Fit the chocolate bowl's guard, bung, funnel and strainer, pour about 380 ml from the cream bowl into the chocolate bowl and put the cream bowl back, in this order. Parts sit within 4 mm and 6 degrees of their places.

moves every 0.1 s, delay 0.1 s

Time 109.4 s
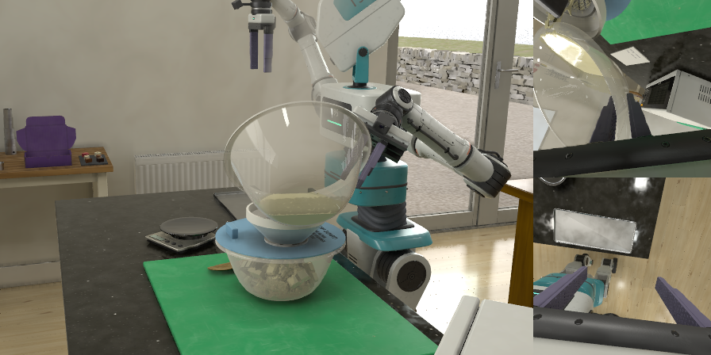C513 R494536777500600500467500594128e530503834 L541567543458543420587545479019e628581614

L500498502498500502500
hold
L500498501499500501500
L500498501
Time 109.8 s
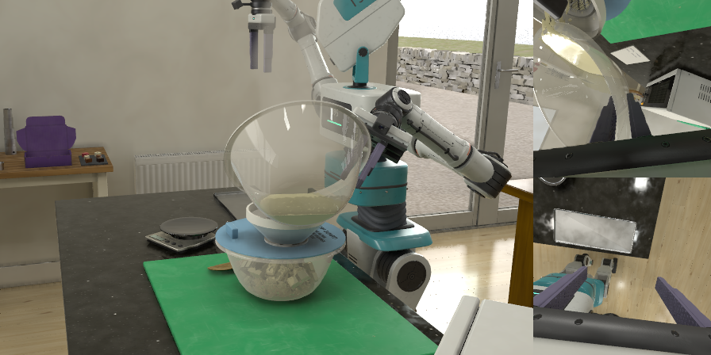C513 R494536777500600500467500594128e530503834 L540567543459541419587544478019e628582614

L500498502498500502500
hold
L500498502498500501500
L500497501
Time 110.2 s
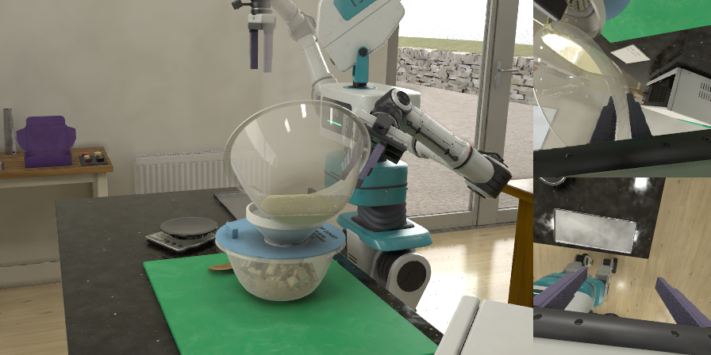C513 R494536777500600500467500594128e530503834 L540567543459540418587543477019e628582614

L500497501
L500497501499500502500
L500497502498500502500
hold
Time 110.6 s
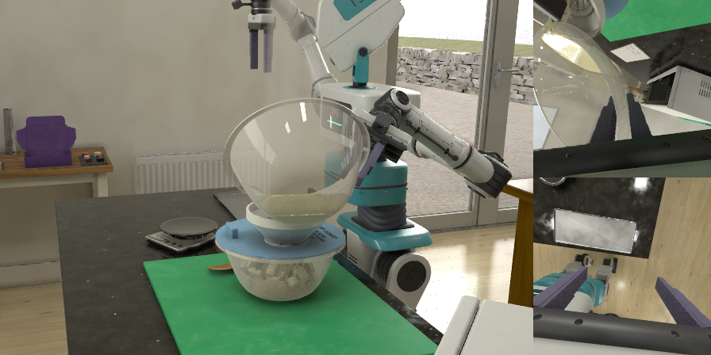C513 R494536777500600500467500594128e530503834 L540566544459539417587543477019e629582614

L500499502498500501500
L500498502
hold
L500497501498501502500
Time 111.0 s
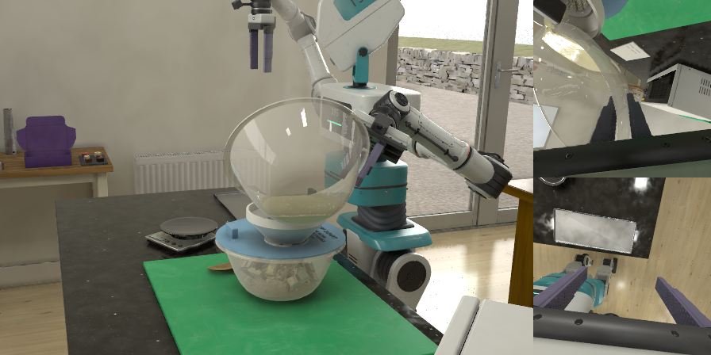C513 R494536777500600500467500594128e530503834 L540566544459538417588542476019e629582615

L500498501
hold
L500499501
hold
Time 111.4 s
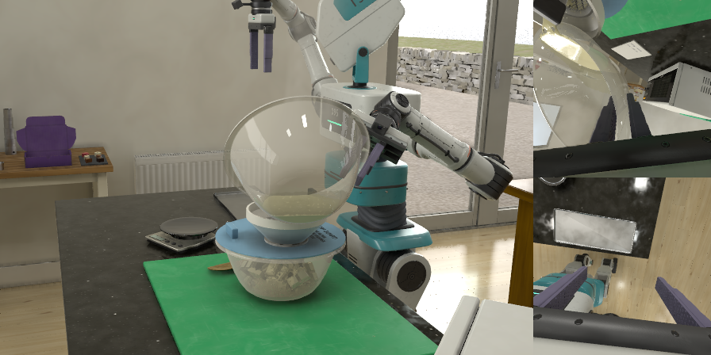C513 R494536777500600500467500594128e530503834 L540566544458537417587542475019e629583615

hold
hold
L500498501499500501500
L500498501498500501500
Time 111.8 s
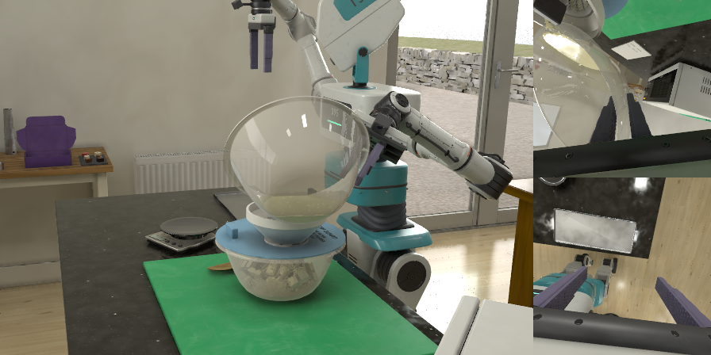C513 R494536777500600500467500594128e530503834 L540566544458536417587542475019e629583615

L500498502
L500499502498500501500
L500498502
L500498502498500501500
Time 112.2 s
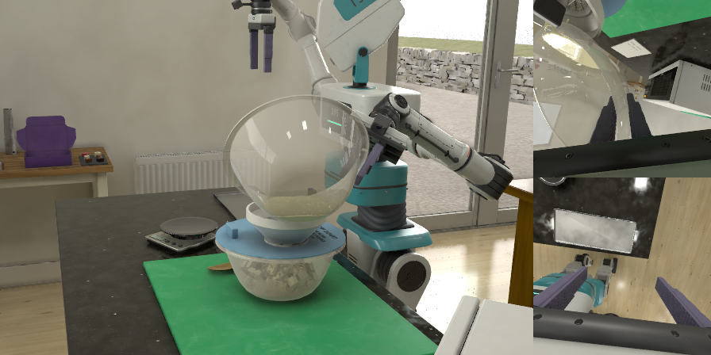C513 R494536777500600500467500594128e530503834 L540566545459534416588540474019e630583615

hold
L500498501498500501500
L500497502
L500497502498500501500
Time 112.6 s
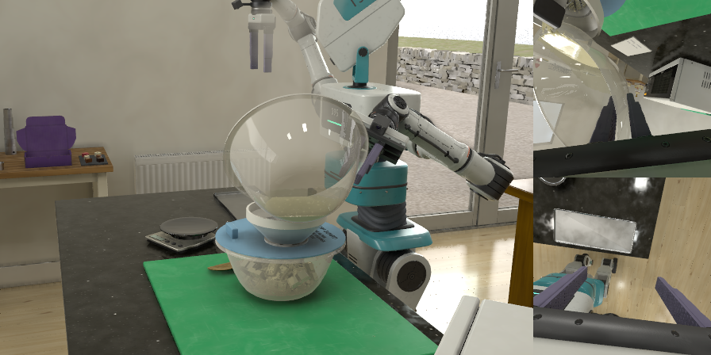C513 R494536777500600500467500594128e530503834 L540565546459533415588540473019e630583616

L500497502
L500497502498500501500e497503500
L500497502
L499498502498500501500
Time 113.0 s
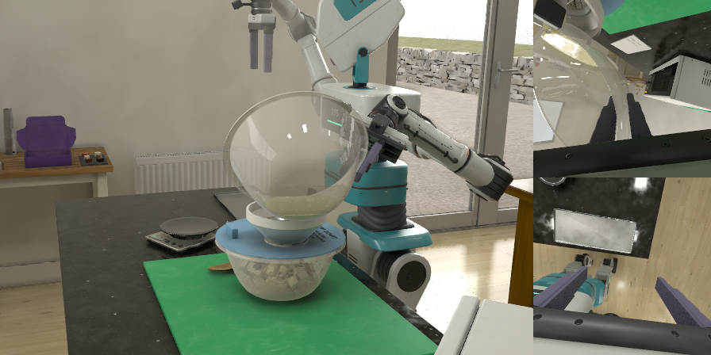C513 R494536777500600500467500594128e530503834 L540565546459531414588539472019e630584616

L500497502497500501500
L500497502
L500497503498500501500
L499496503497500501500
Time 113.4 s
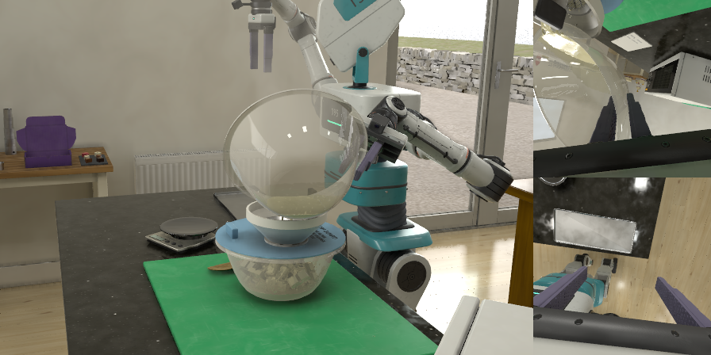C513 R494536777500600500467500594128e530503834 L540564547459528413588537471019e630585616

L500496503497500500500
L500496503497500500500
L500494503496500501500
L499494503496500501500
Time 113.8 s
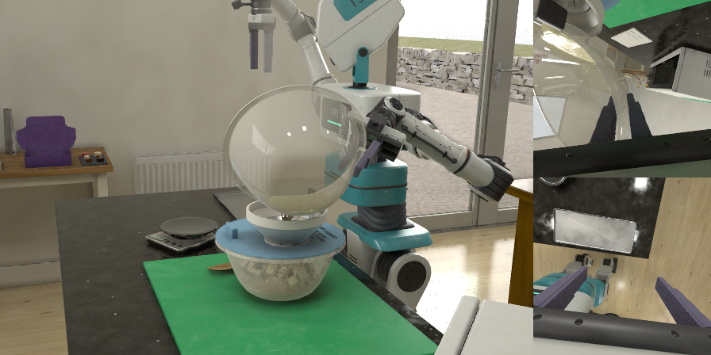C513 R494536777500600500467500594128e530503834 L540562548460525412588535469019e631585616

L499495503
L500495503498500500500
L500496502
L500498501498500501500
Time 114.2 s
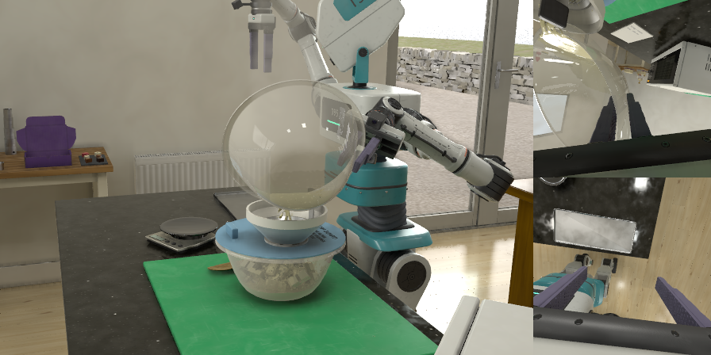C513 R494536777500600500467500594128e530503834 L540560549460522411589534468019e631584616

hold
hold
hold
hold
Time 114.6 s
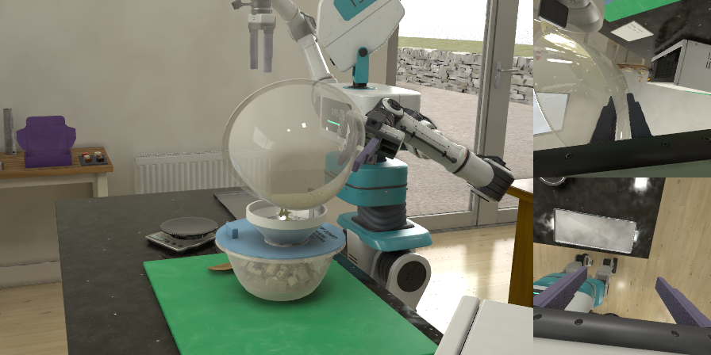C513 R494536777500600500467500594128e530503834 L539561549460521411589534468019e631585616

hold
hold
hold
hold
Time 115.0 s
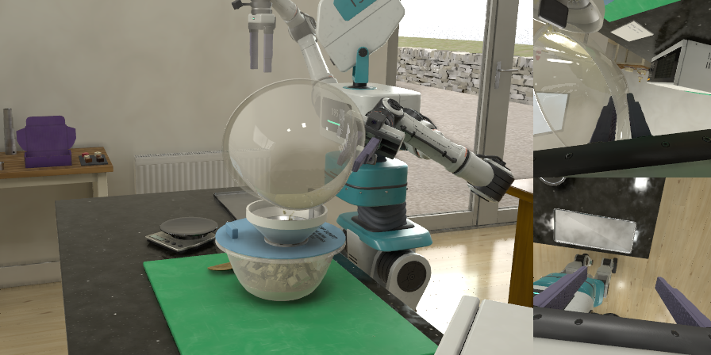C513 R494536777500600500467500594128e530503834 L540560549460521411589534468019e631585616

hold
hold
hold
hold
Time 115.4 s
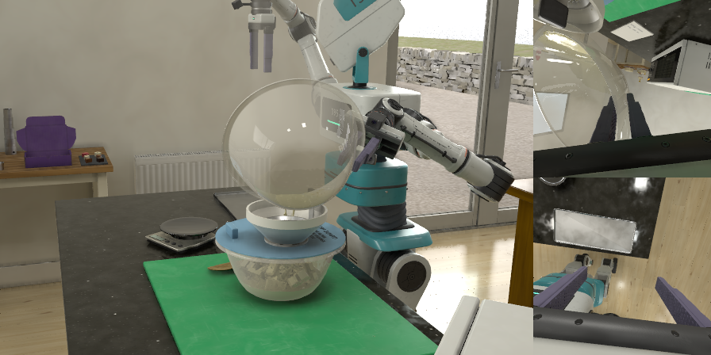C513 R494536777500600500467500594128e530503834 L540560549460521411589534468019e631585616

hold
hold
hold
L500501499501500501500
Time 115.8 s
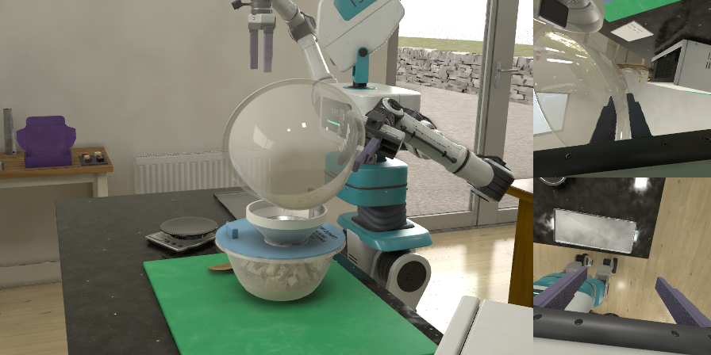C513 R494536777500600500467500594128e530503834 L540560549460521411588534468019e631585616

L501503498503499502500
L501505496506499503500
L501506494508499504500
L501507491510499504500
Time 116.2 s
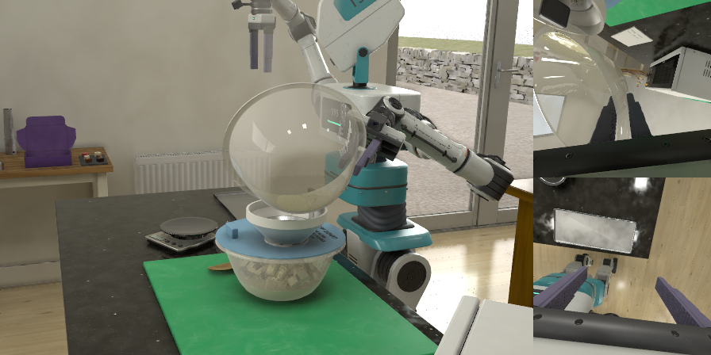C513 R494536777500600500467500594128e530503834 L540563548460528413588539472019e630584616

L501508490511499504500e492498496
L502507490512499504500
L502507489513499504500
L502506489513500503500
